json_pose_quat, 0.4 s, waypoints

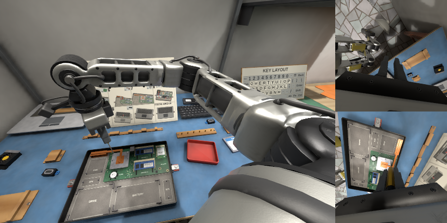R 425 -58 118, 0 0 -100, 100 -5 0, 16. L 289 289 197, 0 0 -100, 99 16 0, 16. Base. Head -39 39. Camera 106 -54 424, 60 -49 -63, -63 -78 0
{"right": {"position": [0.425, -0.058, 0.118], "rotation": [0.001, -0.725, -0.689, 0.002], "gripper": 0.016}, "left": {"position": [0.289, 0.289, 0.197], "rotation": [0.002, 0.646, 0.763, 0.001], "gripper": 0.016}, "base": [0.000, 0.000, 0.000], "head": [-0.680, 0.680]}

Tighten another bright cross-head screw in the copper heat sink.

{"right": {"position": [0.425, -0.058, 0.116], "rotation": [-0.003, -0.962, -0.272, 0.001], "gripper": 0.000}, "left": {"position": [0.289, 0.289, 0.196]}, "head": [-0.677, 0.680]}
